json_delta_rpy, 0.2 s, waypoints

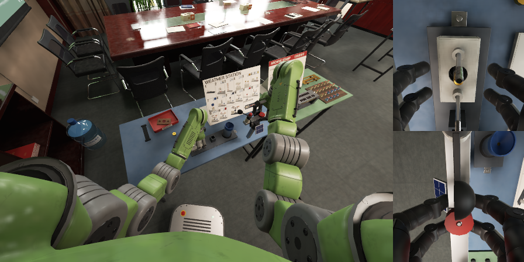R 596 -288 273, -1 0 -100, 86 51 -1, 16, tips 18 -15 145, 18 17 145, -18 17 145, -18 -16 145. L 520 42 70, 0 0 -100, 86 50 0, 69, tips 18 42 146, 18 -43 147, -18 -42 146, -18 42 146. Base. Camera 107 6 808, 56 6 -83, 10 -99 0

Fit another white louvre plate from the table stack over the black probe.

{"right": {"position": {"x": -0.3, "y": 0.0, "z": 1.4}, "grip": 0.01, "thumb": {"thumb_x": 0.0, "thumb_y": 38.1, "thumb_z": -26.9}, "index": {"index_x": 1.0, "index_y": -53.0, "index_z": -46.0}, "middle": {"middle_x": 1.0, "middle_y": -52.2, "middle_z": -41.1}, "ring": {"ring_x": 1.0, "ring_y": 50.8, "ring_z": -43.9}}, "left": {"position": {"x": -1.2, "y": 1.0, "z": 43.3}, "rotation": {"roll": 0.1, "pitch": 0.3, "yaw": 0.0}, "grip": 0.57, "thumb": {"thumb_x": 0.0, "thumb_y": 1.1, "thumb_z": 0.0}, "index": {"index_x": 0.0, "index_y": -1.5, "index_z": 0.0}, "middle": {"middle_x": 0.0, "middle_y": -1.5, "middle_z": 0.0}, "ring": {"ring_x": 0.0, "ring_y": 1.5, "ring_z": -0.1}}, "base": {"forward": -0.1, "left": 0.0, "turn_left": 0.0}}
